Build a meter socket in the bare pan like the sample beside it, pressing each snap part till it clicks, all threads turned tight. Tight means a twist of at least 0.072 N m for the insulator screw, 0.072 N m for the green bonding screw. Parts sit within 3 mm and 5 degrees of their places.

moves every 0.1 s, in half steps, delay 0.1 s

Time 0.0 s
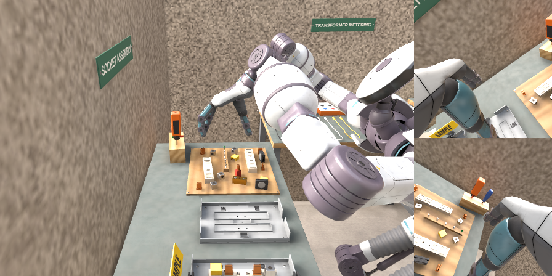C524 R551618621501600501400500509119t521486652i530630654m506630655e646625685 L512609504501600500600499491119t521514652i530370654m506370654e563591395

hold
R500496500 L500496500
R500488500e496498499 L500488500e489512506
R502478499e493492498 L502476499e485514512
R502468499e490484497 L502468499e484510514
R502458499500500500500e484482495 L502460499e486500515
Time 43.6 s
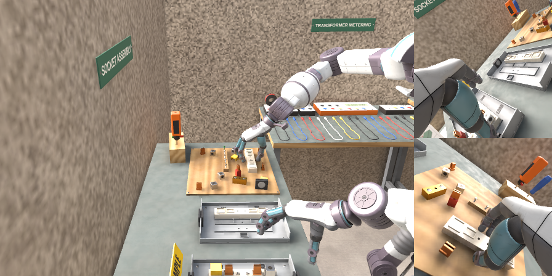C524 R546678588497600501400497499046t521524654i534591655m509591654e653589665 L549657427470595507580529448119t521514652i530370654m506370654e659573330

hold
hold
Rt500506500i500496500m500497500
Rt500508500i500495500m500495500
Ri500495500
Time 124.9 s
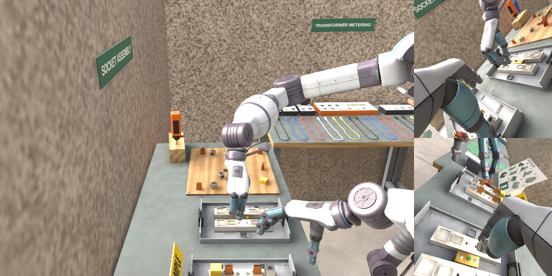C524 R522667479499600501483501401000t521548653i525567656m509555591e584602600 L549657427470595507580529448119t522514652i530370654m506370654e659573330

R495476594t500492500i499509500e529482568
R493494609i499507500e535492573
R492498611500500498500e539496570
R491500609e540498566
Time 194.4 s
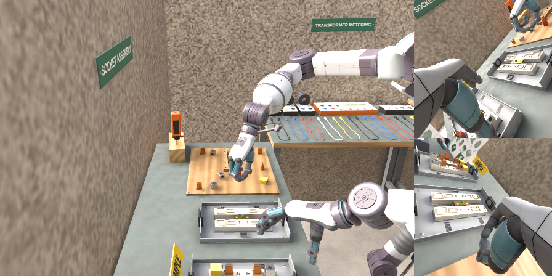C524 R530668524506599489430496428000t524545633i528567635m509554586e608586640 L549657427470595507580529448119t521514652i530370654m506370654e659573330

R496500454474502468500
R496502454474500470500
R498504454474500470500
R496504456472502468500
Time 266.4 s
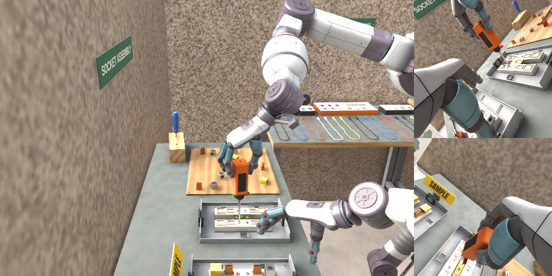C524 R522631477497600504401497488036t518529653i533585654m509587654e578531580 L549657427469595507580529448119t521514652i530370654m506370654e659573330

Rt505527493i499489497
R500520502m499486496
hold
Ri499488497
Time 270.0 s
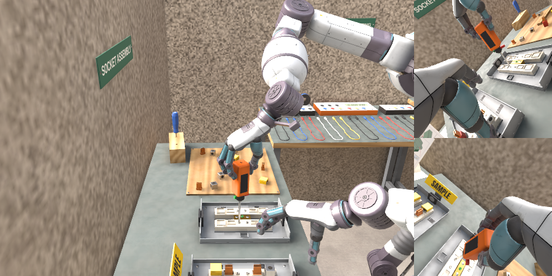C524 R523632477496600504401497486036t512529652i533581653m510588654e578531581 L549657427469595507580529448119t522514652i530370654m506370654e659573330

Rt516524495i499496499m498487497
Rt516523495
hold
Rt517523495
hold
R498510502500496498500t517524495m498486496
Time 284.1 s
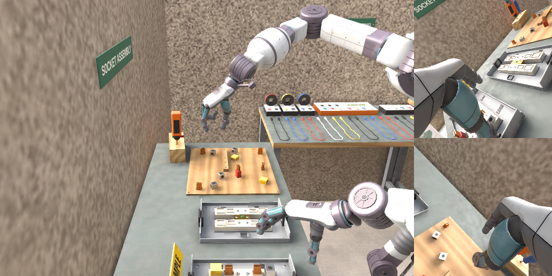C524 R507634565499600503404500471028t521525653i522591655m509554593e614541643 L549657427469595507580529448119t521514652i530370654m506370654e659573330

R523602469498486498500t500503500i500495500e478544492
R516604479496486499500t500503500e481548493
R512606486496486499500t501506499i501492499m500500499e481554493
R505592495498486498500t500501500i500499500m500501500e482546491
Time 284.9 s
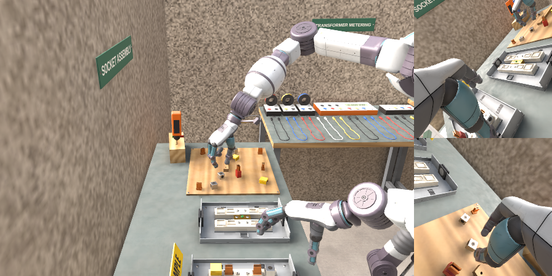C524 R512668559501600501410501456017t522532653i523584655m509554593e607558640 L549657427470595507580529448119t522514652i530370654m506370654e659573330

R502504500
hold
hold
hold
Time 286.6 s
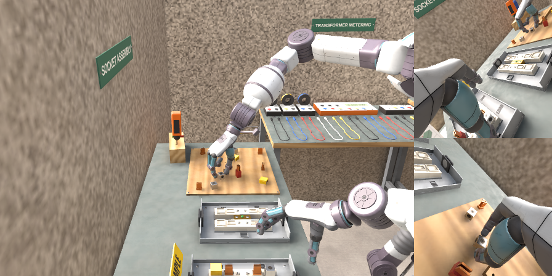C524 R512679557501600500411501455017t522531653i523584655m509554593e604565638 L549657427470595507580529448119t522514652i530370654m506370654e659573330

Rt500502500i500499500
Rt500505500i501495500
Rt500505500
Rt500505500i501495500
Rt499504500i500495500
Rt500504500i500496500
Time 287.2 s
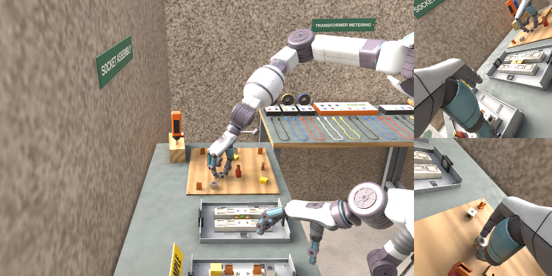C524 R512679557501600500411501455009t522537653i524579655m509554593e604565638 L549657427470595507580529448119t521514652i530370654m506370654e659573330

Rt500499500i499500500
Rt501503499i501497499m500500499
Rt501507498i501493498m500499496
Ri501494498
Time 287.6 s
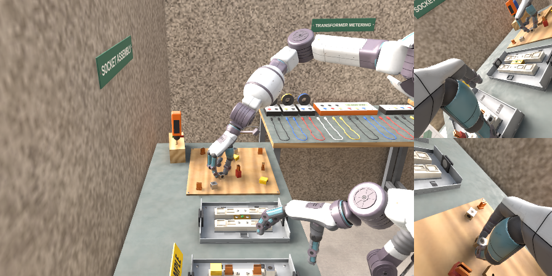C524 R512679557501600500411501455009t521537653i523578655m509554593e604565638 L549657427470595507580529448119t522514652i530370654m506370654e659573330

R500496500500498500500i501494498m500500496
R500480498500496500500m500500496e505492505
R499458494500490500500m500500496e510490508
R499442472500480500500m500500496
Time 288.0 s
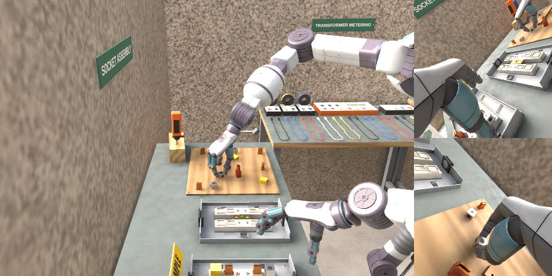C524 R512677557501600500411501454007t522538653i524577654m509554588e604565638 L549657427470595507580529448119t522514652i530370654m506370654e659573330

R498438445500470500500
R498456419500464500500m500500496
R495476403502462500500
R494492397500462500500m500500496e452508446
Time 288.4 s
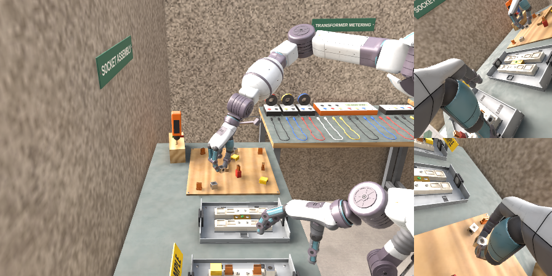C524 R511666548501600500421501439007t522538653i524577654m509554584e602559635 L549657427469595507580529448119t522514652i530370654m506370654e659573330

R493498396500462498500e451518444
R496500397500462500500e453530443
R497500395500462500500m500501498e455540441
R496498397500462500500e459542440
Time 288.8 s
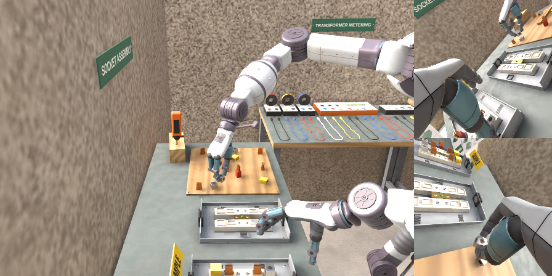C524 R510666527501600501440502420007t522538653i524577654m509554580e592563624 L549657427470595507580529448119t522514652i530370654m506370654e659573330

R495498395498462500500e460544434
R495502395498462500500e461546430
R495500395498464500500e462544424
R496502397500464500500e460544416
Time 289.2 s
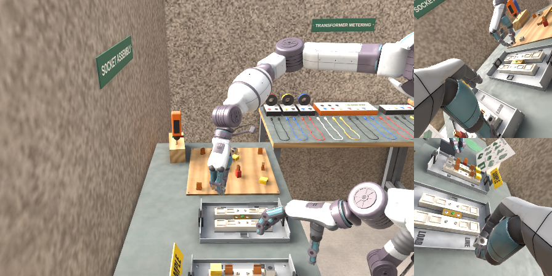C524 R509665504501600501466501406007t522538653i524577654m509555579e582573607 L549657427469595507580529448119t521514652i530370654m506370654e659573330

R496502397500462500500e464540411
R496502401500464500500
R498508409500466500500
R497518438500476502500
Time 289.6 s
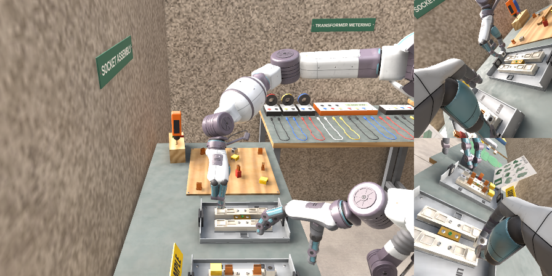C524 R508666484501600501491501400007t522538653i524577654m509555579e575581589 L549657427470595506580529448119t522514652i530370654m506370654e659573330

R498530468500486502500
R499526492500494500500
R502516498
hold
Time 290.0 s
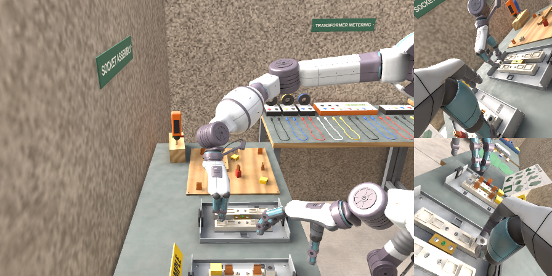C524 R508671477501600501501501400007t522538653i524577654m509555579e575586583 L549657427470595507580529448119t522514652i530370654m506370654e659573330

R500502500
Re498494498
hold
hold
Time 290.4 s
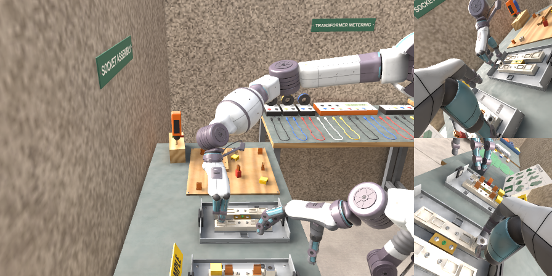C524 R508671477501600501501501400007t522538653i524577654m509555579e574586583 L549657427470595507580529448119t521514652i530370654m506370654e659573330

hold
R498504500500502502500
R498506498500506502500
R498508498
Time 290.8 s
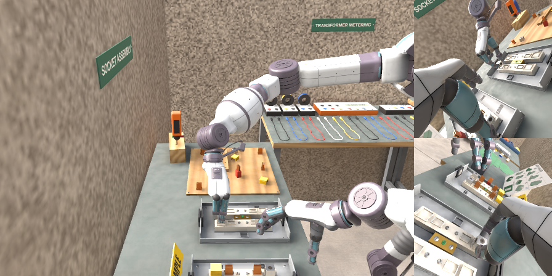C524 R507672477500600501499501400007t522538653i524577654m509555579e574586583 L549657427470595507580529448119t522514652i530370654m506370654e659573330

R498506500
R500506500
R500506500
R500506500
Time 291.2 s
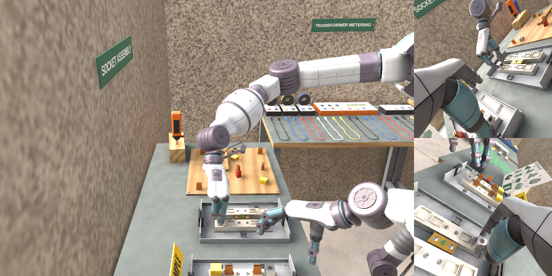C524 R507673477500600501498501400007t522538653i524577654m509555579e574586583 L549657427470595507580529448119t521514652i530370654m506370654e659573330

R500506500
hold
hold
R500502500500502500500t502510497i501491498m500500501
R500504500500504502500t503521493i503481494m500500502
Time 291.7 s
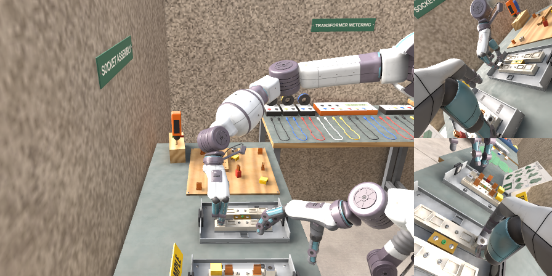C524 R507674477500600501498501400007t522538653i524577654m509555579e575587583 L549657427470595507580529448119t522514652i530370654m506370654e659573330

R500504500500504502500t504533487i505469487
R500506500t504535486i506466485m500500501
R500510500m500501499
R502514500
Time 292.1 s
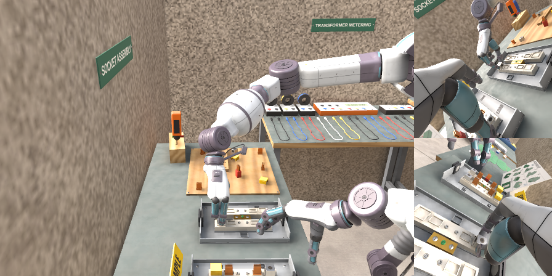C524 R507674477499600501496501400004t522541652i527576655m509555580e575586583 L549657427470595507580529448119t521514652i530370654m506370654e659573330

R502520502t505534486
R500526500m500500499
R500532500
R500536500e499512492
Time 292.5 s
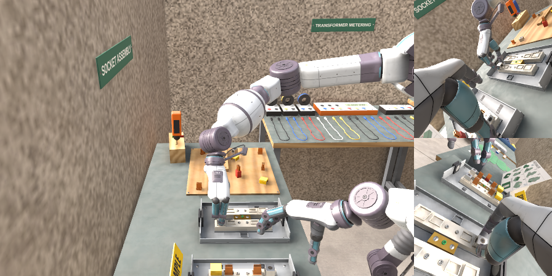C524 R507674477499600501495501400005t521540652i525575654m509556579e575588583 L549657427469595507580529448119t521514652i530370654m506370654e659573330

hold
hold
hold
hold
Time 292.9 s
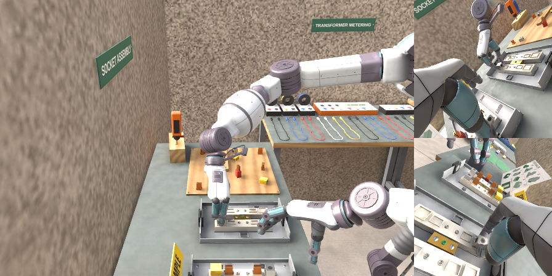C524 R507674477499600501495501400005t521540652i525575654m509556579e575587583 L550657427469595507580529448119t521514652i530370654m506370654e659573330

R500524502
R500514500
R500506500
R500500500
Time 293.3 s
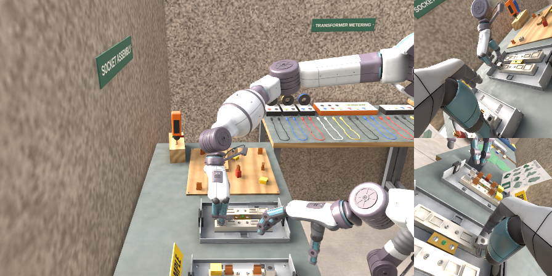C524 R507674477499600501495501400005t521540652i525575654m509556579e574587583 L549657427470595507580529448119t521514652i530370654m506370654e659573330

R500500500
hold
hold
hold
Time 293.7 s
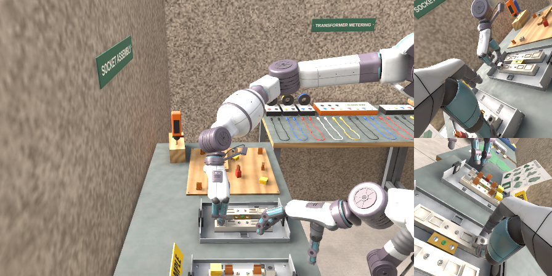C524 R507674477499600501496501400005t521540653i525575654m509556579e575587584 L549657427469595507580529448119t521514652i530370654m506370654e659573330

hold
R500500500t502518494i502483494
R500498500t499500500i500499500
R500494500t500499500i500501500
R500488500
R500482502t501500500i500500499
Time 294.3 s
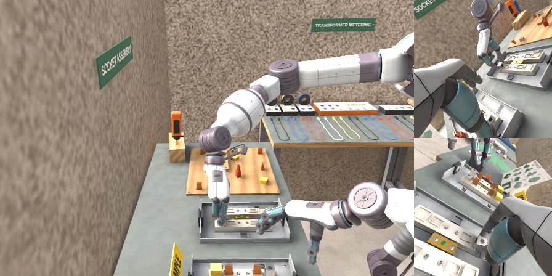C524 R507673477499600501496501400009t521537653i524577655m509556579e575586584 L549657427469595507580529448119t521514652i530370654m506370654e659573330

R500474502i500500499
R501458504t500495500i499504500m500500501e497470507
R500444510500496500500t500494500i499507501m500499506e500464512
R496452543500490500500m500498509e508476531
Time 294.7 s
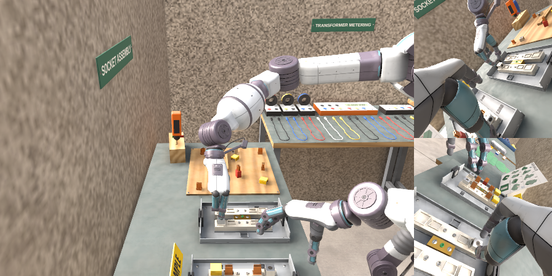C524 R507666478499600501496501400011t521536653i524579654m509556579e574583585 L549657427469595507580529448119t521514652i530370654m506370654e659573330

R495474582500484498500m500498509e515500550
R494496611500480498500i499501500m500500507e521514561
R493500617500480498500m500500503e523514559
R491500618500480498500m500500503e522512553
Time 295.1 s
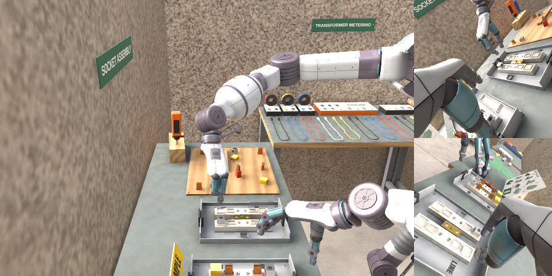C524 R506661497498600501509501400017t521532653i523584655m509554590e578581597 L549656427469595507580529448119t521514652i530370654m506370654e659572330

R492502615502480498500m500500503e521512547
R492502613502478498500e520510541
R490502614502478498500e521504537
R492504615502480498500e518506533
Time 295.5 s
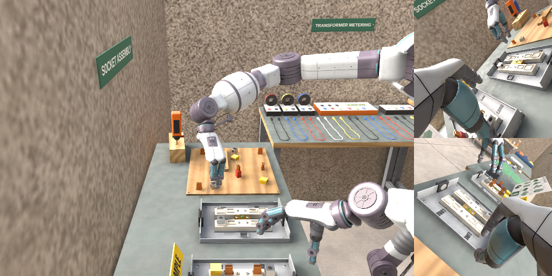C524 R504661519499600501523501403017t521532653i523584655m509554593e582583606 L549657427469595507580529448119t521514652i530370654m506370654e659573330

R492510611502480498500e515506528
R493526587502482500500e509514515
R496542556500486500500e502522500
R497538527502492500500
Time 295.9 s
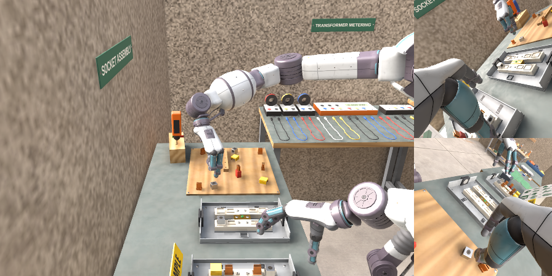C524 R503665537499600500534501406017t521532653i523584655m509554593e585586610 L549657427470595507580529448119t522514652i530370654m506370654e659573330

R499522514502496498500
R501510504
R500504502
hold
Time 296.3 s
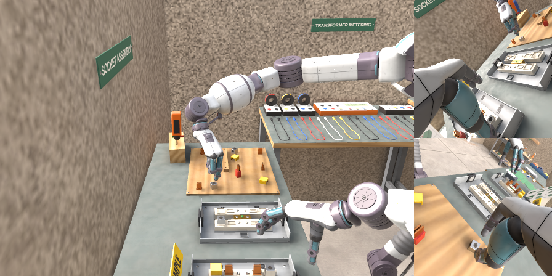C524 R503668539500600501536501407017t521532653i523584655m509554593e585587609 L549657427470595507580529448119t521514652i530370654m506370654e659573330

hold
hold
R503518495500498500500
R507534493
R507544495
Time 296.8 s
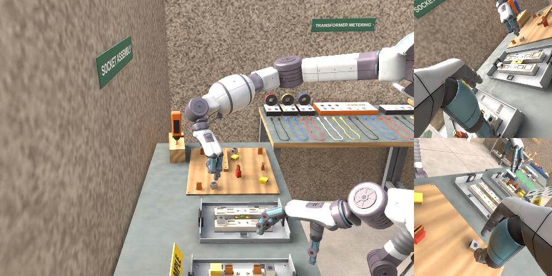C524 R503670538500600501537501407017t521532653i523584655m509554593e585589608 L549657427469595507580529448119t521514652i530370654m506370654e659573330

R502534500
R500528500
R500524500
R500516500e497502496
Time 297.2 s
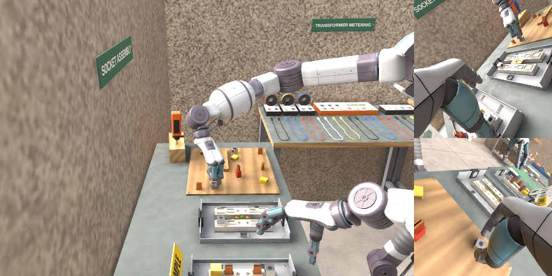C524 R504677538500600501537501407017t521532653i523584655m509554593e585593607 L549657427470595507580529448119t522514652i530370654m506370654e659573330

R500508500
R500502500
hold
hold
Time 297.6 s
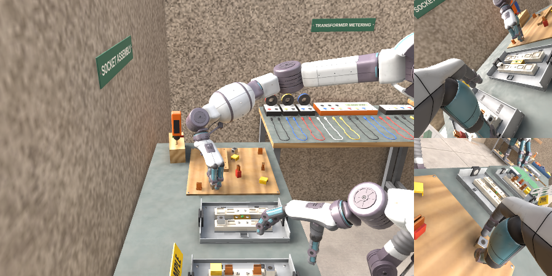C524 R504678538500600501537501407017t521532653i523584655m509554593e585592607 L549657427470595507580529448119t522514652i530370654m506370654e659573330

hold
Rt500503500i500497500
Rt500504500i500496500
Ri500496500
Rt500503500i500495500
Rt500503500i500495500
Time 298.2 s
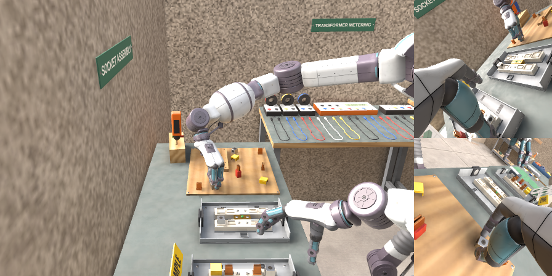C524 R504678538500600501537501407011t521535653i523580655m509554593e585592607 L549657427470595507580529448119t521514652i530370654m506370654e659573330

Ri501495500
Rt500503500i501495500
Rt500501500i500498499
Rt501505499i501495498m500500497
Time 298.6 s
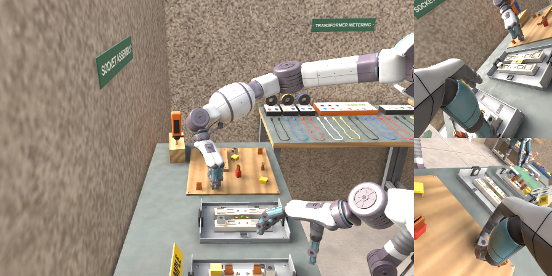C524 R504678538500600501537501407008t521537653i524577655m509554593e585592607 L549657427470595507580529448119t521514652i530370654m506370654e659573330

Rt501506498i501494498m500499496
R500488498t501507498i501493498
R500466498500504500500m500500496
R500446480500510500500m500500496
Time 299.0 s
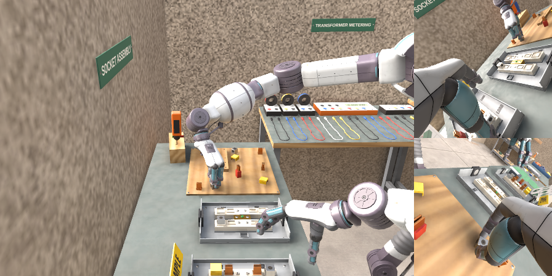C524 R504677538500600501537501407007t521538653i524576655m509553589e585591608 L549657427470595507580529448119t522514652i530370654m506370654e659573330

R505436450500516500500m500500496e500464510
R509448415500520500500m500500496e493468497
R509468395500524500500e489476484
R512492384500524500500m500500496e485490472
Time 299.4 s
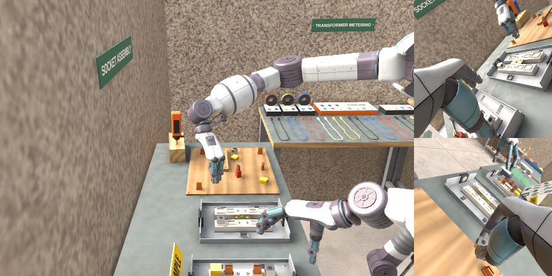C524 R505666527500600501526501403007t521538653i524576654m509554584e584585607 L549657427469595507580529448119t521514652i530370654m506370654e659573330

R509498382498524500500e482492467
R510500384498524500500m500501497e481492461
R511504392498524500500e480494459
R508508411498518500500e485498464
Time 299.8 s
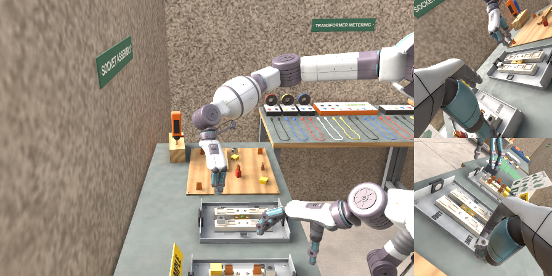C524 R507666504501600501509501400007t521538653i524576654m509554580e580583599 L549657427470595507580529448119t522514652i530370654m506370654e659573330

R507526446498512500500m500501498
R504534475498508500500
R501524492
R500510498
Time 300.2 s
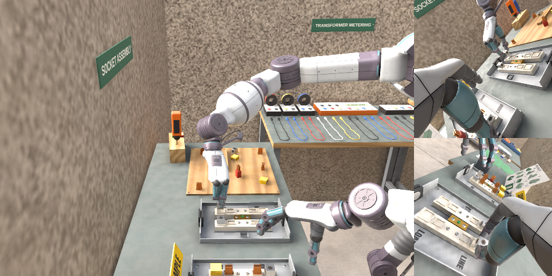C524 R508670493501600501501501400008t521538653i524576654m509555578e578586596 L549657427470595507580529448119t521514652i530370654m506370654e659573330

R498502500500500502500
R500500498
hold
hold
